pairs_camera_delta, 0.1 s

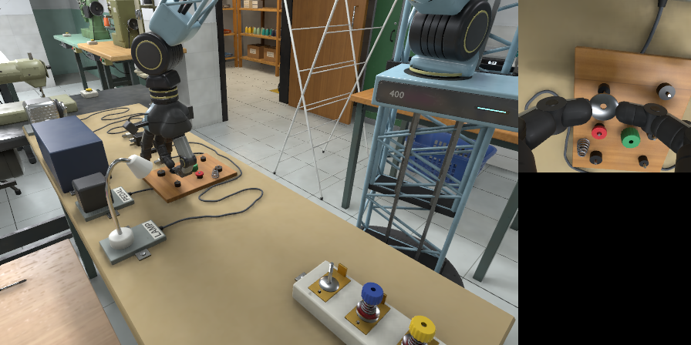R -209 -7 787, 0 87 49, -69 -36 63, 22, tips 0 -24 158, 30 98 175, 0 21 160, -30 97 175. Camera 438, 0 -87 -49

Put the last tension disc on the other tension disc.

position x=+0 y=-1 z=+0 rotation rx=+0.0 ry=+0.0 rz=-0.1 grip=-15 thumb thumb_x=+0 thumb_y=+6 thumb_z=-3 index index_x=+0 index_y=-3 index_z=+1 middle middle_x=+0 middle_y=-8 middle_z=-3 ring ring_x=+0 ring_y=-2 ring_z=+1
